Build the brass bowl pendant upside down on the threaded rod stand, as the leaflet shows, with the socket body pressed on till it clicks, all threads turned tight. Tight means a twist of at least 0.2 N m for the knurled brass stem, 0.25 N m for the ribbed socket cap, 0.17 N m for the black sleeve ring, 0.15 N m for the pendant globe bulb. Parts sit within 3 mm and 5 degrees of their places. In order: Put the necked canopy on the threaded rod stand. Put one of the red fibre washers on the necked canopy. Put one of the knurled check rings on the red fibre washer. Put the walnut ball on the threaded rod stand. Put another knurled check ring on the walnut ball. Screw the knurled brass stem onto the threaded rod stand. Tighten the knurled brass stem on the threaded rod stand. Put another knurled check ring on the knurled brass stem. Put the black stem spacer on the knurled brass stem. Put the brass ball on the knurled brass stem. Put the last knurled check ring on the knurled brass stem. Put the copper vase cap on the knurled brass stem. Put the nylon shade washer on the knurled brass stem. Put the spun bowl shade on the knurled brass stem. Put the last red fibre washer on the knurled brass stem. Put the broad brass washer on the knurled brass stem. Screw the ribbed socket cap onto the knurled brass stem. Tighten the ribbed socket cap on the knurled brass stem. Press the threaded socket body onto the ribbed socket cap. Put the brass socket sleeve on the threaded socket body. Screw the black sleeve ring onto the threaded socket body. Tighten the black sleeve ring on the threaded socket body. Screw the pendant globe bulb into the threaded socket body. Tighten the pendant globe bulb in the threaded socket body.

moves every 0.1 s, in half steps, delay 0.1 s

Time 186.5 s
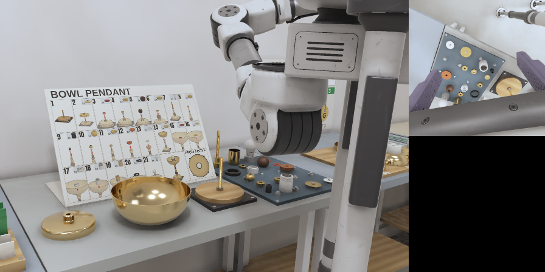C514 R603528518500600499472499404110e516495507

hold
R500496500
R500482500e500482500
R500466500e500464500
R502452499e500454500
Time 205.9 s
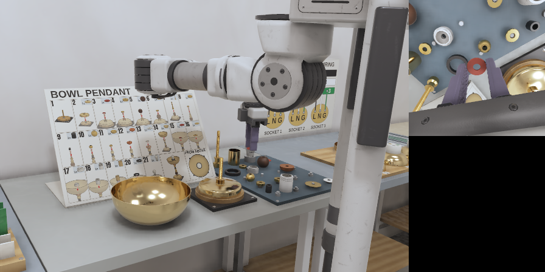C514 R538583551500600500527500404027e472524492

R437478410498488501500
R436480413498488501500
R436480413499488498500
R440482417499490498500
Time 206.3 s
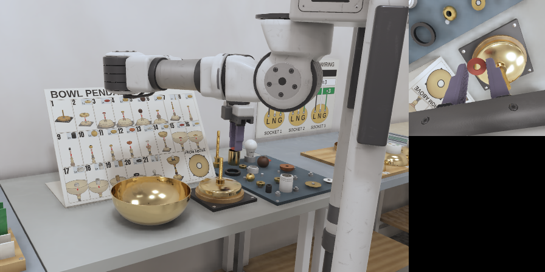C514 R523578529500600499536499407027e456521467

R453496436498492501500
R469510457498494501500
R486512480498496501500
hold
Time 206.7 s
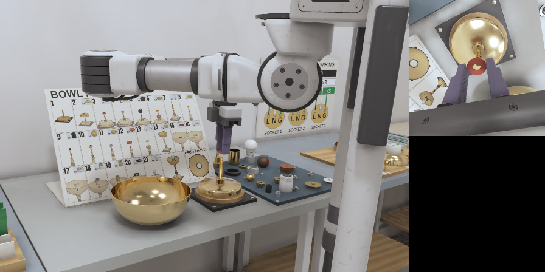C514 R516578519500600499540499408027e451521456

hold
R500500500
hold
R497504499
R497506499
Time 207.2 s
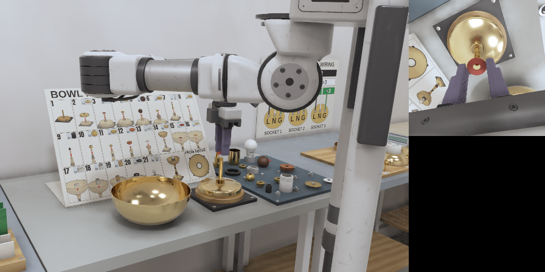C514 R516578519500600499541499409027e451521455

R497508499
R497510499
R500510500
R500510500
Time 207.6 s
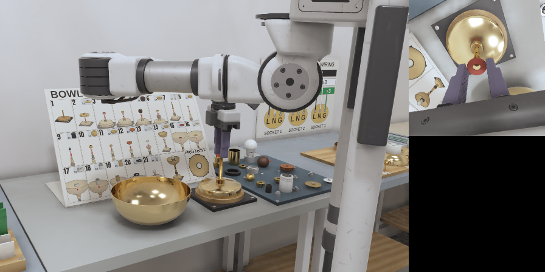C514 R515580519500600499541499409027e451522455

R500510500
R500510500
R500510500
R500510500
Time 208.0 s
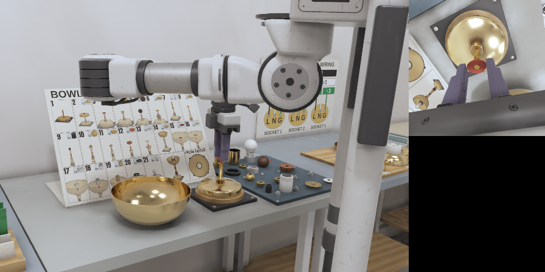C514 R515582519500600499541499409027e451523455

hold
hold
hold
R500518500
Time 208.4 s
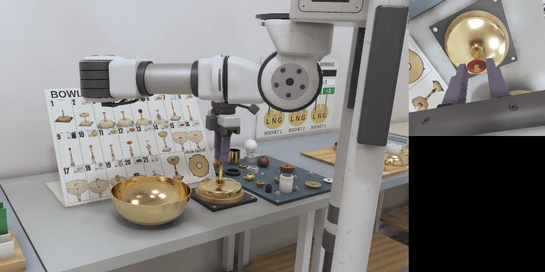C514 R515583519500600499541499409027e451523455

R500536500
R500546500e504534498
R500548500502500499511e502530495
R500542500e503524497
